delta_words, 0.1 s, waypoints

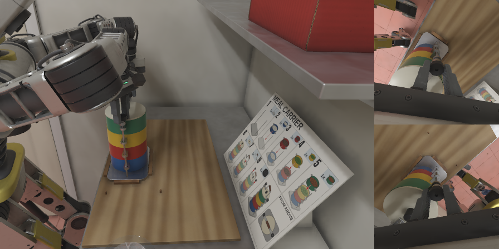R -170 357 654, 0 100 0, -45 0 -89, 26. L -182 355 816, 0 100 0, 90 0 44, 25. Base. Camera 599, 2 50 87, 100 -4 0

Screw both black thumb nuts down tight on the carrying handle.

R near 1 cw 7 open 8 L right 1 away 1 cw 6 open 9 B500500500
